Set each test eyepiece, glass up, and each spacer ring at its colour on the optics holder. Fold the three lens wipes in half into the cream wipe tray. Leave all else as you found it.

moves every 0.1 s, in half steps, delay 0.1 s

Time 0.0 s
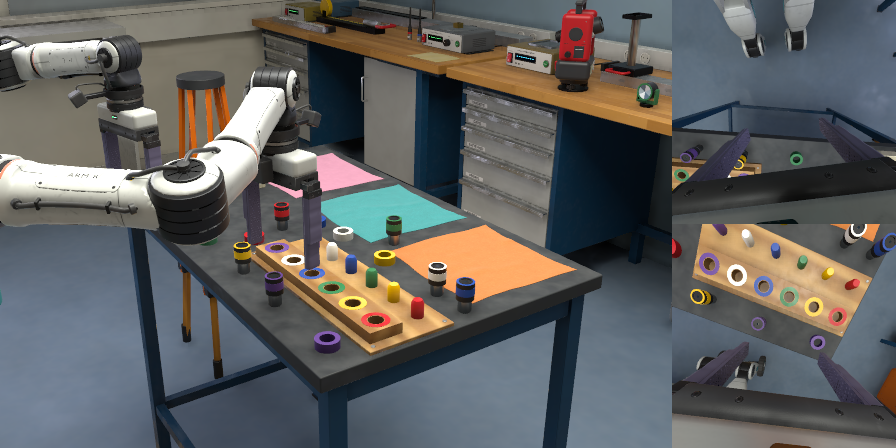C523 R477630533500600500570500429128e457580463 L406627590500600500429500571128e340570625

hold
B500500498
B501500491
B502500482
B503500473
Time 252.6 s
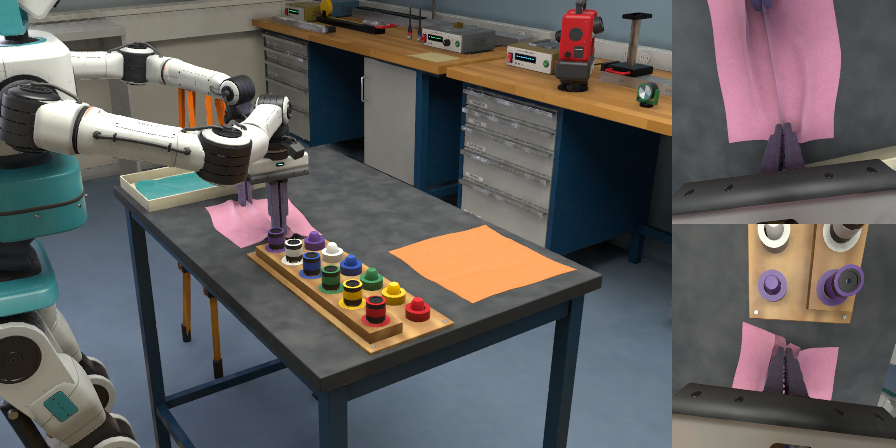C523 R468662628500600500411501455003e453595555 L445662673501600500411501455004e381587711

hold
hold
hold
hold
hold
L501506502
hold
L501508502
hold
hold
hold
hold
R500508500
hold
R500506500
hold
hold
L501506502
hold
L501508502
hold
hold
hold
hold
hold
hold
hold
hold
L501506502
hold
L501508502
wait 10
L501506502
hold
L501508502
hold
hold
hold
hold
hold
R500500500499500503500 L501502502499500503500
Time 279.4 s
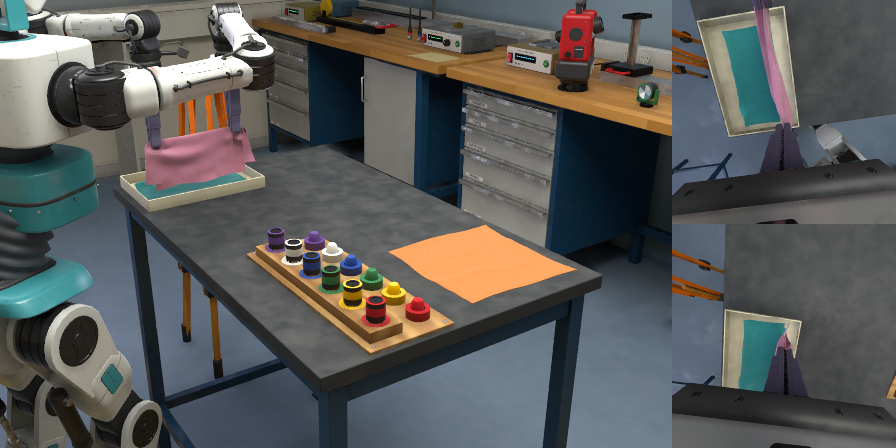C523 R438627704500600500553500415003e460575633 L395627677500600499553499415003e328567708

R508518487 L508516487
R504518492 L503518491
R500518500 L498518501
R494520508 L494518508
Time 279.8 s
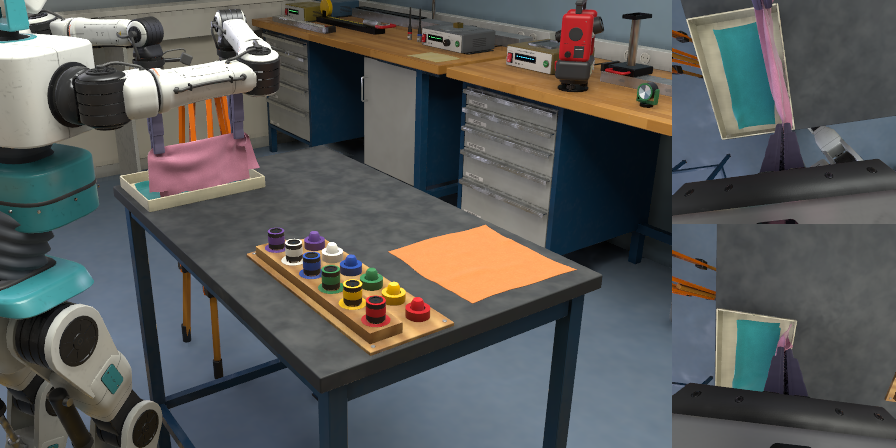C523 R439631701500600500553500415003e461576631 L397631674500600499553499415003e329568707

R490520516 L490520516
R489520518 L489520518
R488520516 L488520516
R490520516 L488520514
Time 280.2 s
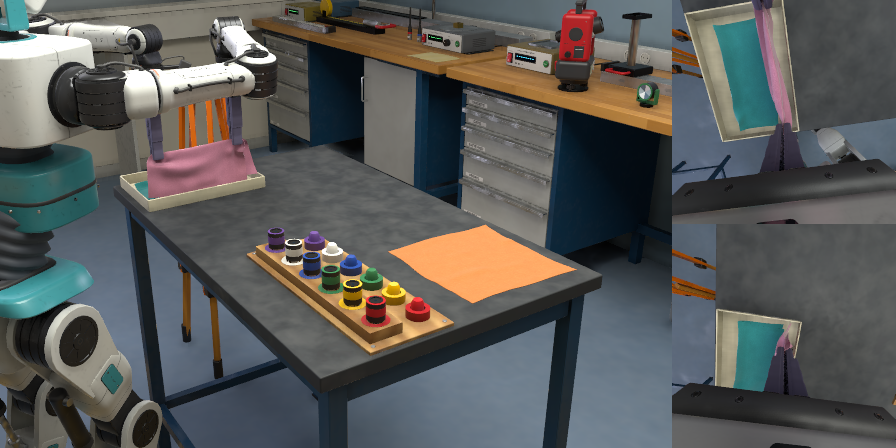C523 R437636704500600499553500415003e459578634 L395636678500600499553499415003e326571709

R492520515 L490520514
R490520516502500499500 L492520515
R490520516 L492522515
R492520513 L490520514
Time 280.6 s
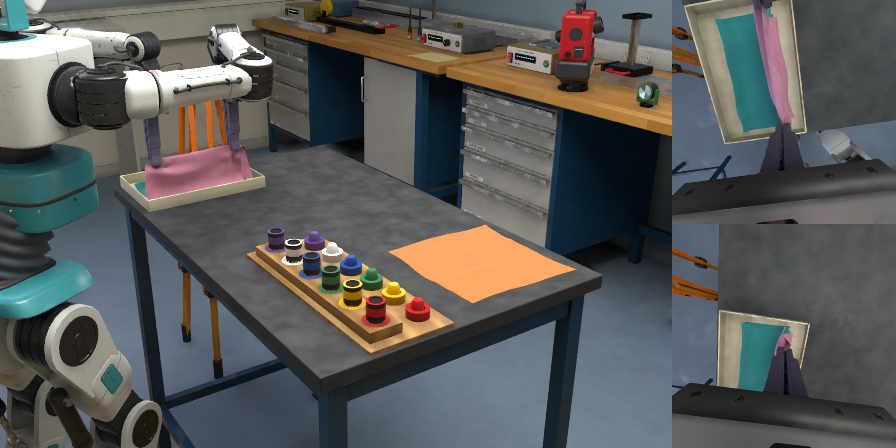C523 R435640708500600500553500415003e456580637 L393640681500600499553499415003e323574711

R492520515 L490520514
R492520515 L490520516
R490520516 L490520516
R490520516 L492520515
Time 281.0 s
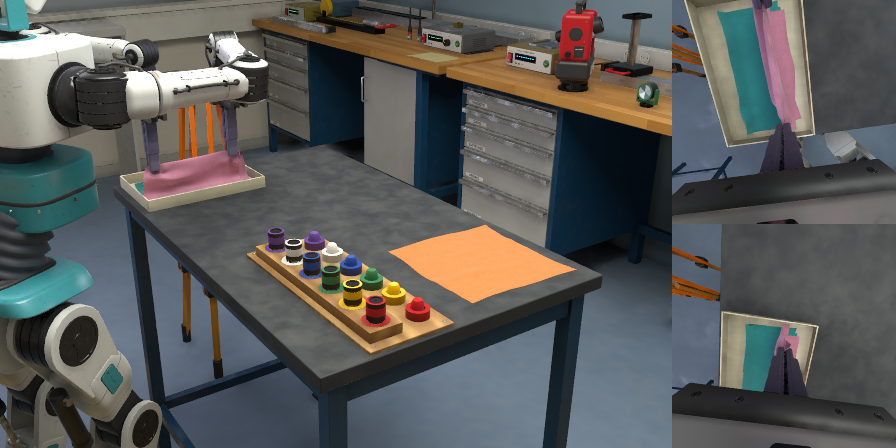C523 R433645711500600500553500415003e454582640 L391645684500600499553499415003e320576712

R490520516 L490518516
R490518516 L490518516
R490518516 L490520516
R491520518499500498500 L490520516
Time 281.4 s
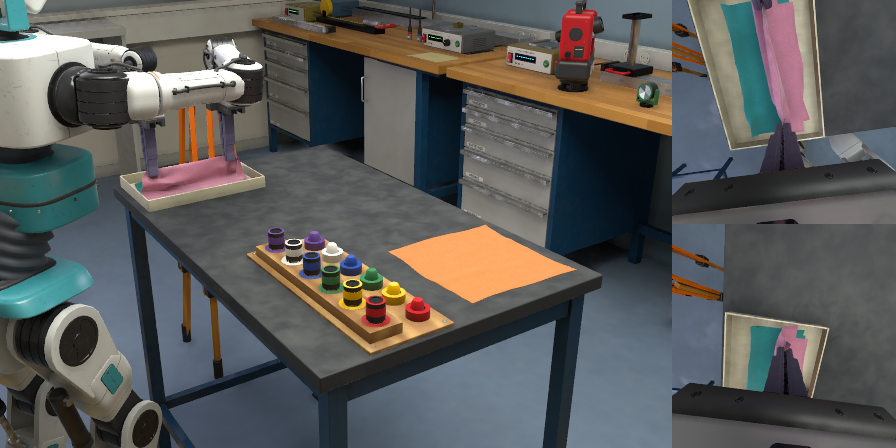C523 R431649714500600500553500415003e450584643 L389649688500600499553500415003e317578713

R491520518 L489518518497500499500
R489518518499500498500 L489518518
R489518518499500496500 L489518518497498497500
R489516518497500497500 L488516516
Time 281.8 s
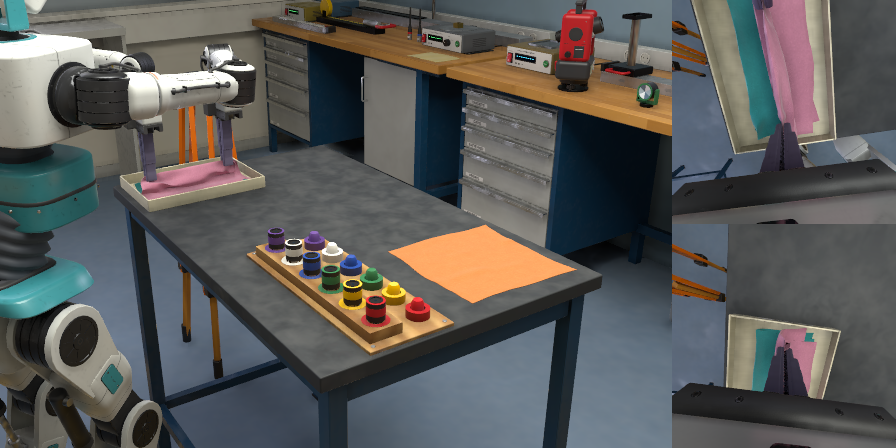C523 R429653718501600498553498415003e445585647 L386653691501600498553498415003e313581715

R487514519497500497500 L487514519496500499500
R488510521 L487510519495500497500
R488506521499500498500 L488508521
R488504521497500497500 L488506521496500499500
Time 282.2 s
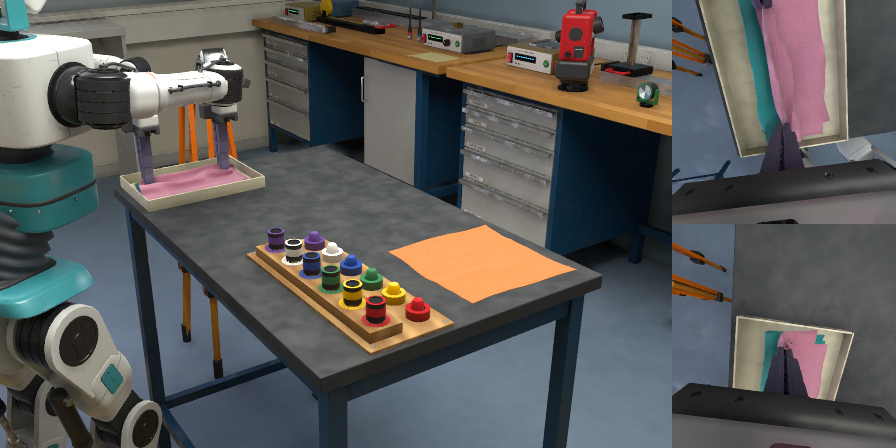C523 R426656722503600496553495415003e437586652 L383656696503600496553494416003e308582716

R488504523 L488504521496500499500
R486504523499500496500 L486502521497500497500
R486502523499500496500 L486502521497500497500
R488502523497498497500 L488502521496500499500
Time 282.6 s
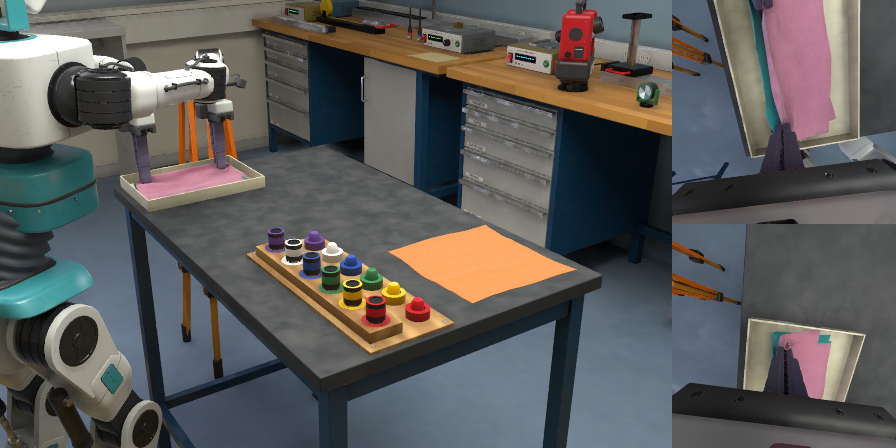C523 R423657727504600493553492415003e426585658 L380657700505600493553491416003e302584717

R493500517 L492502515
R493500511499500498500 L495500510
L497500505500500500500
hold
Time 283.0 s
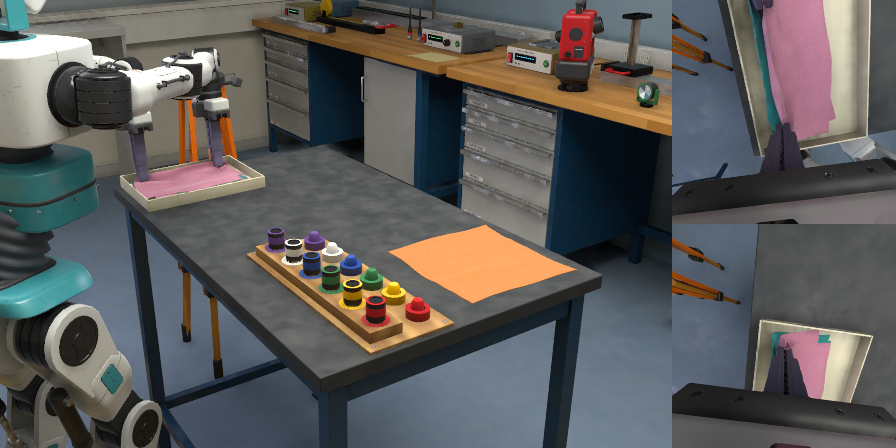C523 R421657730505599491553490416003e415584661 L379657703505599491553490416003e300584717

hold
hold
hold
R502496499 L501496497
R505492496 L504490492
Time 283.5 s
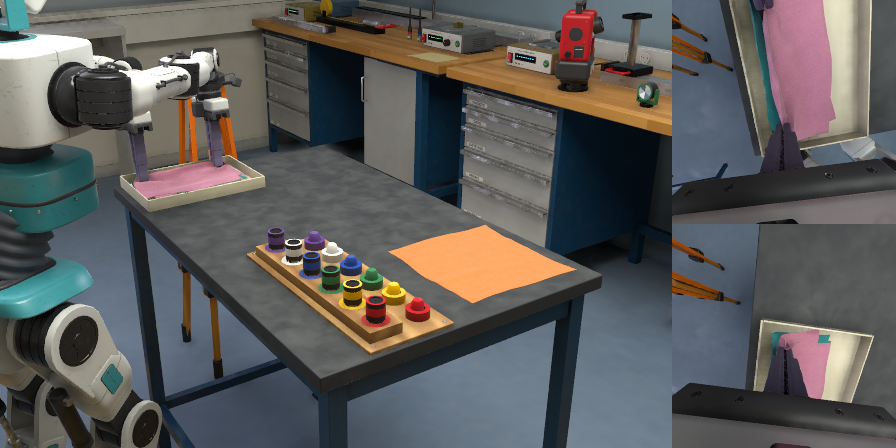C523 R421657730505599491553490416003e416584661 L379657704506599491553490416003e300584717

R508486491502500499500 L507484489503502501500
R510482486503500501500 L510480486503502503500
R512478484503500501500 L510476484503500503500
R510474484504500501500 L510476484503498503500
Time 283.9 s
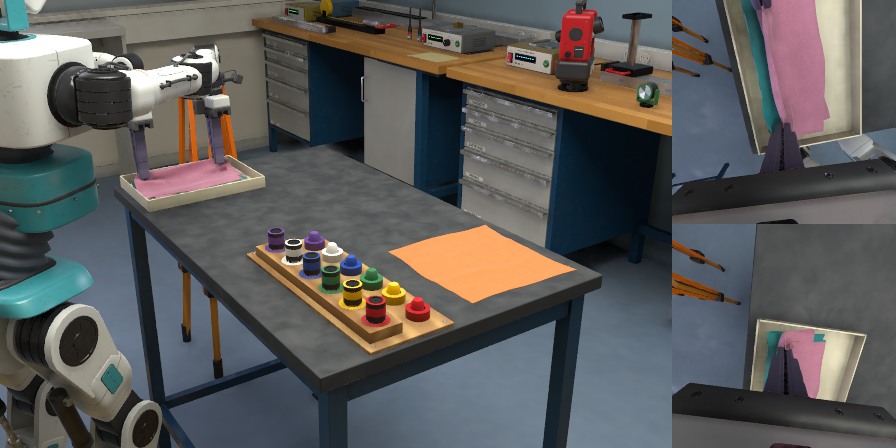C523 R423653728505600493553491416003e427583657 L380653701504600493553492415003e304581717

R510474484504500501500 L510474484
R510474484503500503500 L510474486503500501500
R510474484 L510474486503500503500
R510474486503500501500 L510474484
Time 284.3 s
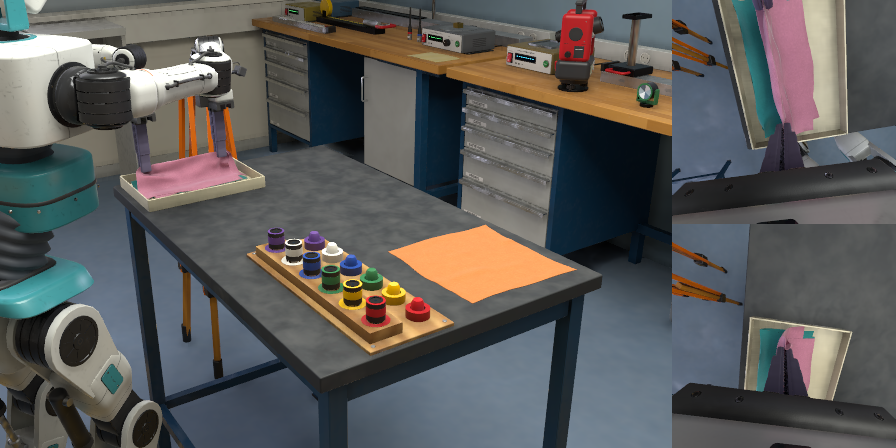C523 R425648724503600495553494415003e436581653 L383648698503600496553495415003e308578716

R510472486504500501500 L510472484501500502500
R510472484504500501500 L510472484501500502500
R510472484503500503500 L510470484503500503500
R510472486 L510470486
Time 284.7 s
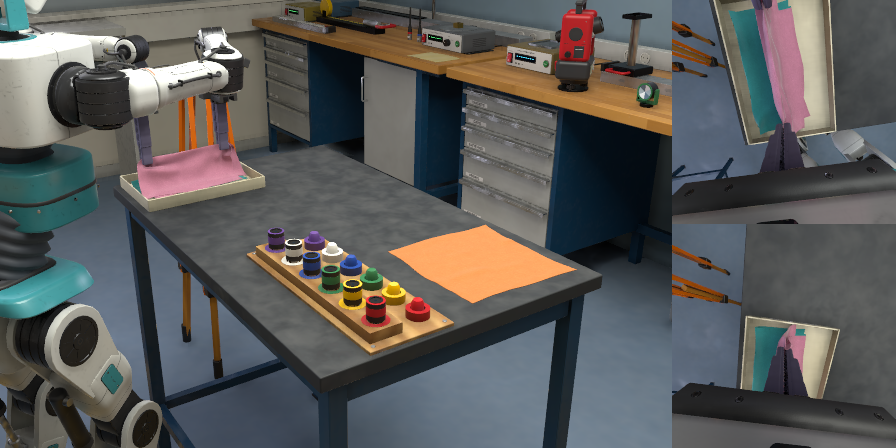C523 R427641721502600497553497415003e443579649 L385641694502600498553497415003e312574715

R510470486504500501500 L508472487501500502500
R507470489 L506472487503500501500
R506470492503500501500 L506470492
R504472494 L504472494
